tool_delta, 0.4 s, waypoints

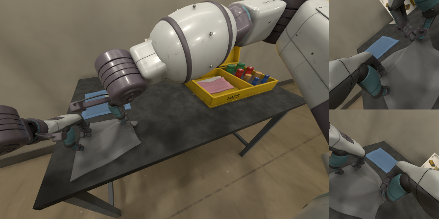R -167 329 307, 0 100 0, -52 0 85, 0, tips 24 49 152, 29 68 154, 8 62 155. L -327 394 253, -1 100 2, 14 2 -99, 39, tips 21 -28 153, 30 -88 155, 6 -88 154. Base. Head -22 42. Camera 432, 0 67 74, 100 0 0

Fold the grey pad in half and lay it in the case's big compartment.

R500500500t502529487i499481491m499488493 L502500513500500500500t500500500i500500500m500500500 B500500500 E500500
